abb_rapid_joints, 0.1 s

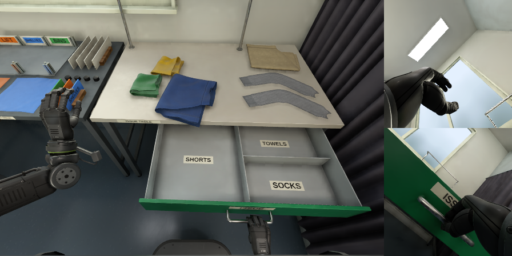R joints -47 -8 9 92 163 -38 -167, 244 -208 678, 71 -2 -71, 71 -1 71, 0, tips 12 32 104, 16 44 105, 3 44 105, -11 46 102, -24 46 91. L joints 11 75 -51 119 90 76 -41, 480 322 1060, 100 -1 3, 3 0 -100, 32, tips 13 -17 104, 18 -62 106, 4 -62 106, -10 -62 102, -23 -64 92. Torso joints 731. Base. Head 0 53. Camera 126 1 1393, 60 0 -80, 0 -100 0
T_ROB_R: MoveAbsJ [-46.5,-7.7,8.8,92.3,163.4,-38.0,-167.4], vmax, fine, tool0;
T_ROB_R: g_MoveTo 0.0;
T_ROB_R: Set_thumb [12.3,31.7,103.9];
T_ROB_R: Set_index [16.2,44.0,105.1];
T_ROB_R: Set_middle [3.3,44.0,104.9];
T_ROB_R: Set_ring [-11.4,45.8,101.7];
T_ROB_R: Set_little [-23.7,45.9,91.4];
T_ROB_L: MoveAbsJ [10.8,75.0,-50.6,119.1,89.5,76.1,-41.2], vmax, fine, tool0;
T_ROB_L: g_MoveTo 32.0;
T_ROB_L: Set_thumb [12.7,-17.1,104.4];
T_ROB_L: Set_index [17.7,-61.6,105.5];
T_ROB_L: Set_middle [3.7,-61.8,105.6];
T_ROB_L: Set_ring [-10.4,-61.8,102.2];
T_ROB_L: Set_little [-23.3,-63.9,91.8];
Set_torso [730.7];
Set_base [0.0,0.0,0.0];
Set_head [-0.1,52.8];

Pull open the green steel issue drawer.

T_ROB_R: MoveAbsJ [-47.9,-8.1,9.0,92.5,163.4,-39.2,-167.2], vmax, fine, tool0;
T_ROB_R: Set_thumb [17.2,59.6,89.9];
T_ROB_R: Set_index [16.6,31.0,99.2];
T_ROB_R: Set_middle [3.3,40.7,103.2];
T_ROB_R: Set_ring [-9.8,37.5,97.0];
T_ROB_R: Set_little [-21.8,42.5,90.4];
T_ROB_L: MoveAbsJ [10.7,75.1,-50.7,119.2,89.5,76.2,-41.2], vmax, fine, tool0;
T_ROB_L: g_MoveTo 31.4;
T_ROB_L: Set_thumb [12.6,-17.2,104.4];
T_ROB_L: Set_index [16.9,-60.9,105.5];
T_ROB_L: Set_middle [3.5,-62.2,105.4];
T_ROB_L: Set_ring [-10.0,-61.9,102.1];
T_ROB_L: Set_little [-22.8,-64.2,92.1];
Set_base [-0.1,-0.1,0.0];
